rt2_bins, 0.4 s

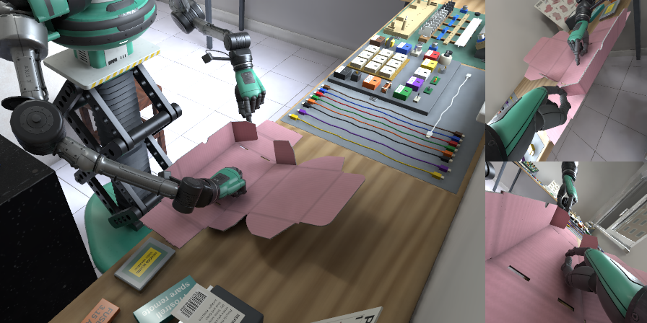R 487 -56 746, 3 36 -93, -1 93 36, 0, tips 33 78 95, 29 110 121, 5 41 64, -10 37 59, -22 38 54. L 356 188 810, 5 -2 -100, -85 53 -5, 0, tips 32 -78 95, 28 -108 122, 5 -40 64, -10 -37 58, -22 -37 55. Base. Camera 942 -649 1535, -43 61 -67, 81 59 2

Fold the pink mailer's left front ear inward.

0 128 128 128 128 128 128 255 128 128 128 128 128 128 128 128 128 128 128 128 128 128 128 127 89 130 121 119 85 255 128 128 128 128 127 128 128 128 128 128 128 128 128 128 128 128 128 128
